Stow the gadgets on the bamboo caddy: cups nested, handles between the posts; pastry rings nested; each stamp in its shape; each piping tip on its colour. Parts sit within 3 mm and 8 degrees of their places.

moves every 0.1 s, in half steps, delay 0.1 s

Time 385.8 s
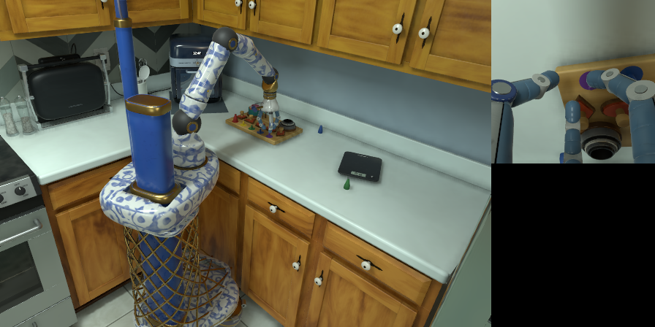C529 R540678645506600499489502599034t500475647i522512647m478512647e485570599

R572504412497492500500
R572504412497490500500
R571504413497490500500
R571504413497492500500
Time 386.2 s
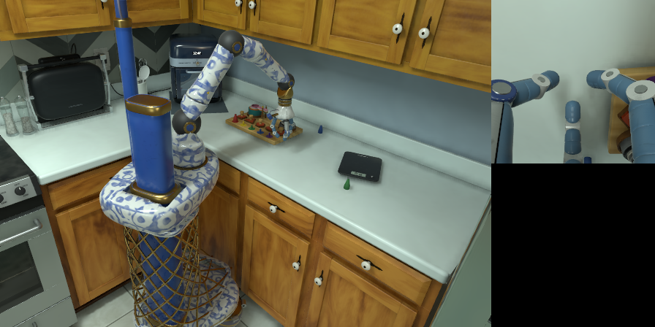C529 R555678626505600498483503598034t500475647i522512647m478512647e491571593

R571504413497492500500
R573502410497490500500e542522464
R572504412497490500500e543526462
R572504412497492500500
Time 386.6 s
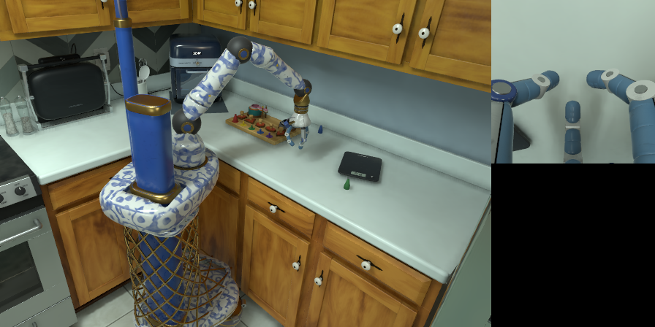C529 R570679607504600497476504597034t500475647i522512647m478512647e500575586

R573504414497492500500
R574504413498492499500
R572504412498490499500
R572502412496490499500
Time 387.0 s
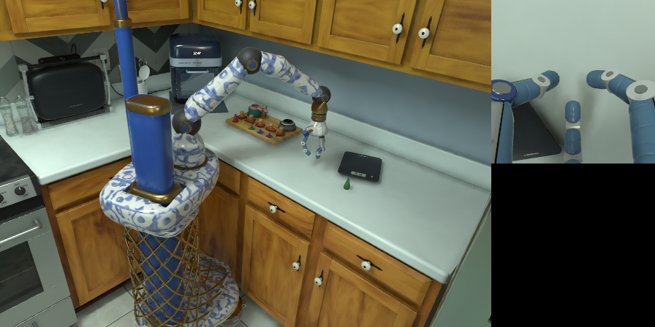C529 R587680587503600496469505595034t500475647i522512647m478512647e511584577

R571504413496492499500
R574504413498492499500
R572504412498492499500
R568504418497492500500
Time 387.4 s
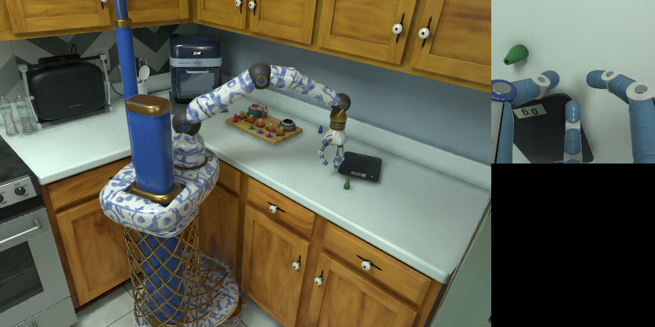C529 R600681570503600495463506593034t500475647i522512647m478512647e519593571

R559504429497492500500
R545502449498494499500
R528502468
R512500487
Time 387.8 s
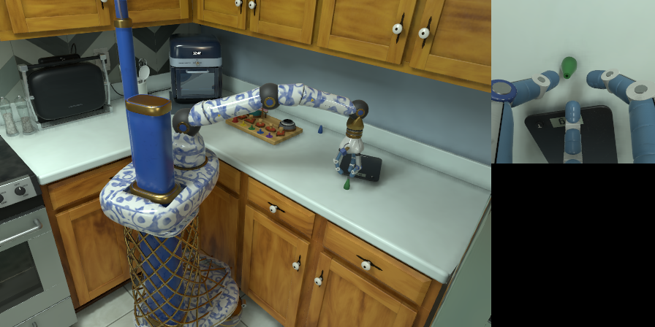C529 R611681557502600494459506591034t500475647i522512647m478512647e528610566

hold
hold
hold
R500510500
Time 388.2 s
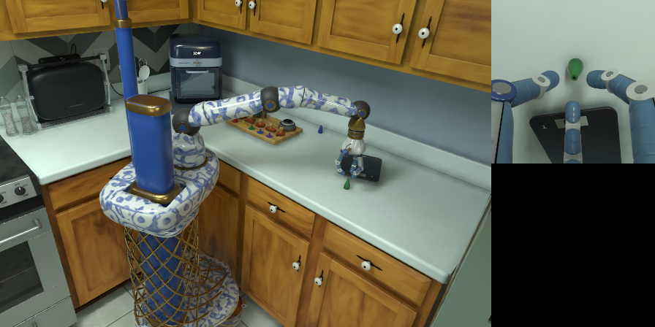C529 R612682556503600494459507591034t500475647i522512647m478512647e529613565

R501524498
R501542498
R501554498
R500548500
